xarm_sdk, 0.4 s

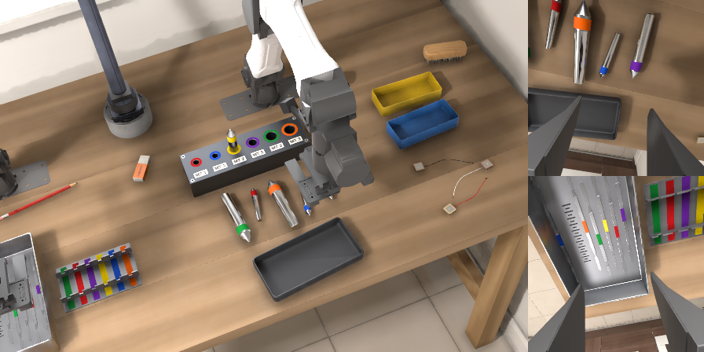R 396 -296 122, 3 2 -100, 2 100 2, 75. L 390 293 116, -2 -1 -100, -3 100 -1, 75. Camera 1104 14 1154, -58 14 -80, 35 93 -9
right.set_servo_cartesian([396.2, -295.6, 122.0, 178.6, 1.9, 178.8])
right.set_gripper_position(850)
left.set_servo_cartesian([390.2, 293.3, 115.9, -179.5, -1.0, -178.2])
left.set_gripper_position(850)

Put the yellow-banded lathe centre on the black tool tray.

left.set_servo_cartesian([344.0, 262.9, 141.0, -179.8, 14.4, -177.7])
left.set_gripper_position(805)
